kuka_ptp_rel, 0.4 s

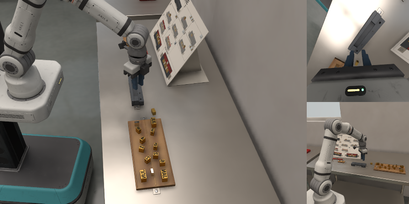R joints 7 21 103 0 56 29, 564 -66 89, 0 0 -100, 60 80 0, 23. Torso joints 406. Base. Camera 663 -1051 955, -3 72 -70, 100 6 3

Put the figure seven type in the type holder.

PTP_REL {A1 0.05, A2 -0.36, A3 0.10, A4 0.14, A5 0.13, A6 -48.04}
